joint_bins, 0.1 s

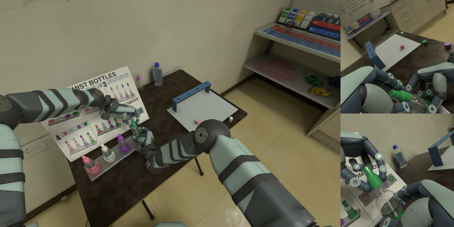R joints 89 -18 32 79 3 68 50, 548 163 53, 47 84 -25, 87 -49 0, 25, tips 14 18 105, 20 56 105, 6 56 105, -8 37 47. L joints 114 31 27 76 -7 -42 -60, 557 168 113, -27 -20 -94, -57 82 -1, 15, tips 13 -25 104, 20 -52 105, 5 -51 105, -9 -35 47. Torso joints 664. Base. Head 0 48. Camera 134 2 659, 67 0 -75, 0 -100 0

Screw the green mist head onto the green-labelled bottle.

128 128 128 128 128 128 128 32 128 128 128 128 128 128 128 128 128 128 128 128 131 128 126 132 128 133 126 1 128 128 128 128 128 128 128 128 128 128 128 128 128 128 128 128 128 128
